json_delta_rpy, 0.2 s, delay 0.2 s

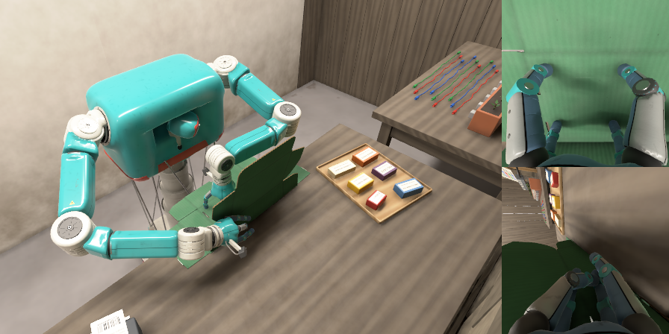R 511 -46 854, 1 89 -45, -70 -31 -64, 0, tips 0 16 112, 18 0 130, 0 22 132, -18 0 131. L 361 -14 794, 0 0 -100, -72 70 0, 113, tips 0 63 123, 64 0 123, 0 -63 123, -63 0 123. Base. Camera 992 -467 1676, -55 50 -67, 69 73 -2

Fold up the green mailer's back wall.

{"right": {"position": {"x": 16.9, "y": -0.7, "z": -7.2}, "rotation": {"roll": 6.1, "pitch": -0.8, "yaw": -3.9}, "middle": {"middle_x": 0.0, "middle_y": 1.5, "middle_z": 1.0}}, "left": {"grip": 0.87, "middle": {"middle_x": 0.0, "middle_y": 1.4, "middle_z": 0.2}}}
